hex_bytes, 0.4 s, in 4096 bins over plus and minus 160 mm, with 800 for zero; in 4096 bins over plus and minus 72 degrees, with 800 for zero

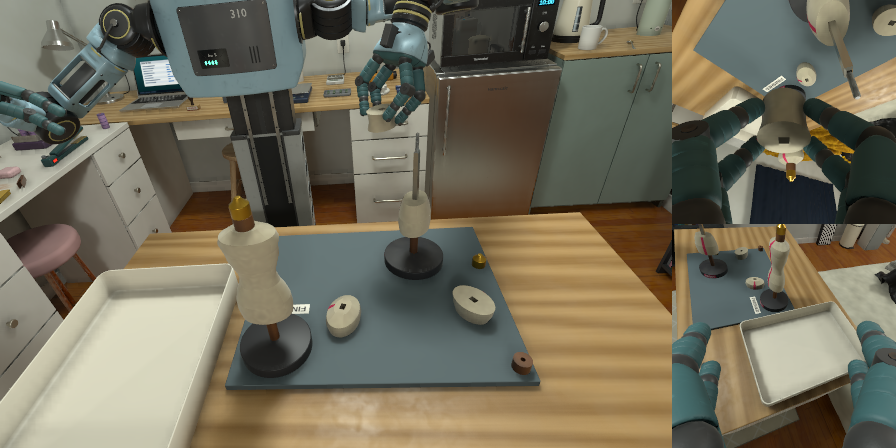R -503 164 555, 76 52 -39, -38 -13 -92, 112, tips 19 -66 131, 19 66 131, -19 66 131, -19 -66 131. L 60 214 631, -34 88 -33, 70 0 -71, 29, tips 19 23 130, 19 -23 130, -19 -24 131, -19 24 131. Base. Camera 1322, -5 56 82, 100 9 0

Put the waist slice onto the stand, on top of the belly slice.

803800805800800800000800800800800800800800800800800800800841A437EB7437F0696DF2800800800800800800800800800800800800800800800
